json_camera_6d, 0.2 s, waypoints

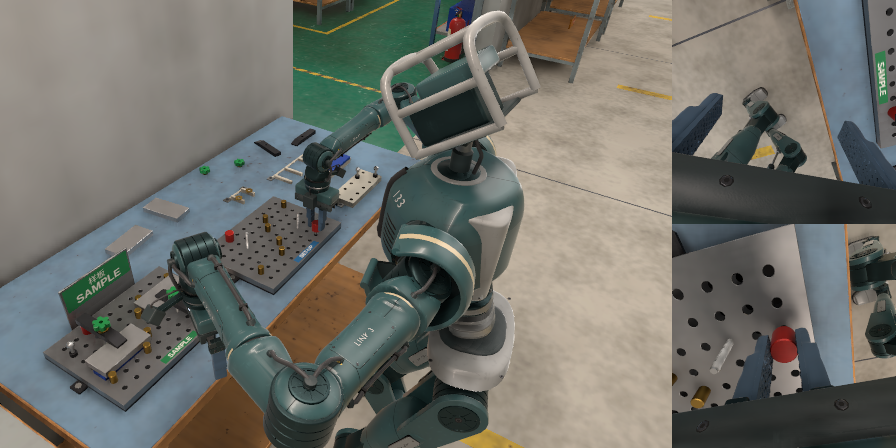R -54 0 1473, -4 80 60, 86 34 -39, 23. L -222 215 944, -4 80 60, -46 -55 70, 110. Base. Camera 941, 5 -80 -60
{"right": {"position": [-0.054, 0.000, 1.473], "rotation": [0.513, -0.496, 0.701, 0.857, 0.337, -0.389], "gripper": 0.023}, "left": {"position": [-0.222, 0.215, 0.944], "rotation": [-0.887, 0.245, -0.392, -0.461, -0.546, 0.700], "gripper": 0.110}, "base": [0.000, 0.000, 0.000]}

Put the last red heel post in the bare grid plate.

{"right": {"position": [-0.054, 0.004, 1.476], "rotation": [0.513, -0.495, 0.701, 0.857, 0.337, -0.389], "gripper": 0.000}, "left": {"position": [-0.221, 0.215, 0.945], "rotation": [-0.887, 0.245, -0.390, -0.459, -0.547, 0.700], "gripper": 0.110}, "base": [0.000, 0.000, 0.000]}
